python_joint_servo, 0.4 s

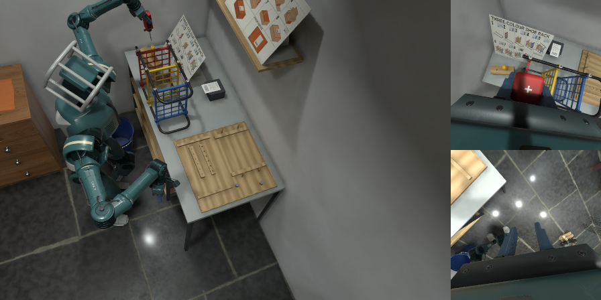R joints 116 70 -117 125 -95 94 -118, 367 -345 310, 3 -27 -96, -16 -95 26, 36. L joints 66 118 -33 103 97 -92 17, 275 599 554, 45 28 -85, 43 -90 -6, 42. Torso joints 444. Base. Camera 425 -958 1854, 15 49 -86, 99 -6 14
right.servo_j([2.029, 1.220, -2.046, 2.181, -1.655, 1.647, -2.068])
right.gripper.move(0.036)
left.servo_j([1.152, 2.067, -0.573, 1.798, 1.700, -1.613, 0.293])
left.gripper.move(0.042)
torso.move(0.444)
base.move(0.000, 0.000, 0.000)

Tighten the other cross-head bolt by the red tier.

right.servo_j([2.029, 1.222, -2.047, 2.180, -1.656, 1.646, -2.069])
left.servo_j([0.692, 1.823, -0.104, 1.531, 1.534, -1.691, 0.166])
left.gripper.move(0.032)
